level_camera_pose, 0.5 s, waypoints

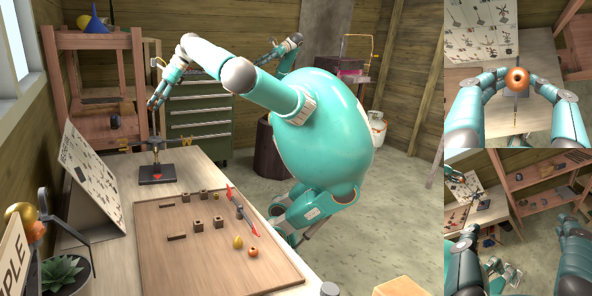R 196 164 1566, -82 50 -29, -21 21 95, 126, tips 0 -75 146, 12 74 147, -12 74 147. L -231 243 1003, -56 82 -13, -23 0 97, 33, tips 0 26 145, 12 -23 147, -12 -26 147. Base. Camera 525, 1 37 93, 100 -2 0
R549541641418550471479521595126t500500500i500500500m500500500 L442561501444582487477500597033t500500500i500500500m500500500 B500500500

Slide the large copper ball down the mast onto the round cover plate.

L442572501445582487477500597018t500483494i500513496m500513497
